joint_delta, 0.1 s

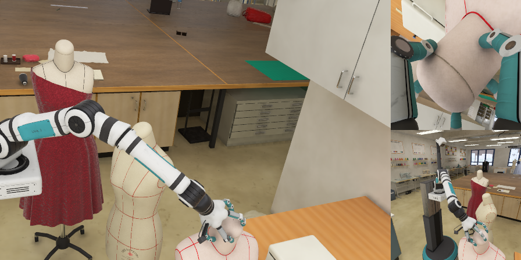R joints 43 54 62 49 42 -150, 738 -459 1215, 69 5 -73, 16 96 22, 100, tips 0 -55 146, 60 -20 146, 35 51 147, -33 47 146, -57 -18 146. Torso joints 905. Camera 45 -1356 2149, 43 78 -46, 90 -41 15

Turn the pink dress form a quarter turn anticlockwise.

R512537435500572454485t500528492i462512492m481463490r523466488l538512489
